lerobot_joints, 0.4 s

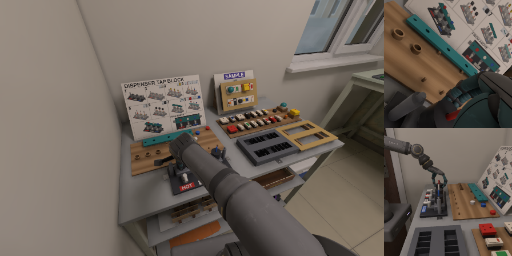R joints 3 -20 24 127 -12 38 34, 398 114 74, 0 0 -100, 100 -8 0, 36, tips 12 15 104, 18 63 105, 3 64 105. Torso joints 412. Camera 24 142 537, 77 -15 -62, -20 -98 0
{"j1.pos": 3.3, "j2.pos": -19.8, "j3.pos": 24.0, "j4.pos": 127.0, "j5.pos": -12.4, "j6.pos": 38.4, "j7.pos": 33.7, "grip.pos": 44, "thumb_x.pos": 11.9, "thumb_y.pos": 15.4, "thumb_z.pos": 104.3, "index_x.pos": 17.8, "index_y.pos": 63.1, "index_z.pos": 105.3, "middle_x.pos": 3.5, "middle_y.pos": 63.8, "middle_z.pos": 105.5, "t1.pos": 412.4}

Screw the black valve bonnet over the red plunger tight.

{"j1.pos": 21.6, "j2.pos": -3.0, "j3.pos": 56.1, "j4.pos": 111.6, "j5.pos": -36.6, "j6.pos": 73.5, "j7.pos": 101.5, "grip.pos": 26, "thumb_x.pos": 14.0, "thumb_y.pos": 28.5, "thumb_z.pos": 102.2, "index_x.pos": 17.2, "index_y.pos": 53.4, "index_z.pos": 103.3, "middle_x.pos": 3.6, "middle_y.pos": 57.2, "middle_z.pos": 103.6, "t1.pos": 412.4}
